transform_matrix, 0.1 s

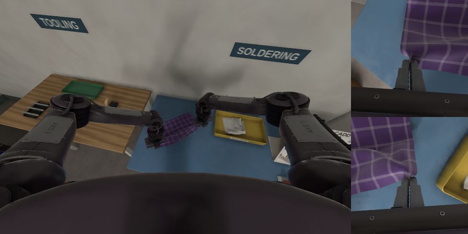R 520 -181 120, 13 -14 -98, 37 -91 18, 2. L 372 133 107, -3 16 -99, 40 -90 -16, 2. Base. Head 0 57. Camera 127 0 844, 54 0 -84, 0 -100 0
right matrix: 0.920 0.369 0.133 0.520 0.387 -0.911 -0.141 -0.181 0.070 0.181 -0.981 0.120; gripper: 0.002
left matrix: 0.917 0.397 -0.030 0.372 0.397 -0.904 0.158 0.133 0.036 -0.157 -0.987 0.107; gripper: 0.002
base: 0.000 0.000 0.000
head: 0.001 1.000

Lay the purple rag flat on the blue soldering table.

right matrix: 0.920 0.371 0.124 0.494 0.389 -0.905 -0.175 -0.191 0.047 0.209 -0.977 0.097
left matrix: 0.918 0.393 -0.057 0.348 0.396 -0.898 0.192 0.122 0.025 -0.199 -0.980 0.088; gripper: 0.000
